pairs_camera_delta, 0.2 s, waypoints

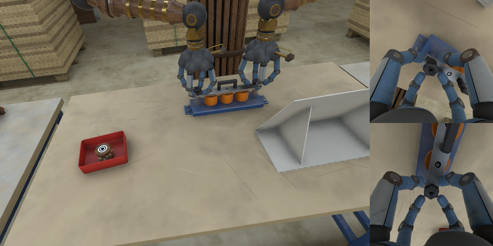R 51 -140 869, 7 72 69, -42 65 -63, 49, tips 0 -35 179, 34 0 179, 0 34 179, -35 0 179. L 297 -173 877, 7 72 69, -11 70 -71, 50, tips 0 34 179, 34 1 178, 0 -35 179, -34 0 179. Base. Camera 612, -8 -72 -69

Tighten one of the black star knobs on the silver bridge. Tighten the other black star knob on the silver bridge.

R: position x=+0 y=+0 z=+0 rotation rx=-3.3 ry=-31.4 rz=-30.3 grip=-1 thumb thumb_x=+0 thumb_y=+0 thumb_z=+0 index index_x=-1 index_y=+0 index_z=-1 middle middle_x=+1 middle_y=-1 middle_z=-1 ring ring_x=+0 ring_y=+0 ring_z=+0 | L: position x=+0 y=+0 z=+1 rotation rx=-3.2 ry=-31.2 rz=-30.6 grip=+1 thumb thumb_x=+0 thumb_y=-1 thumb_z=+0 index index_x=+0 index_y=+0 index_z=+0 middle middle_x=+0 middle_y=+1 middle_z=+0 ring ring_x=+0 ring_y=+0 ring_z=+0 | base forward=+1 left=+0 turn_left=+0.0
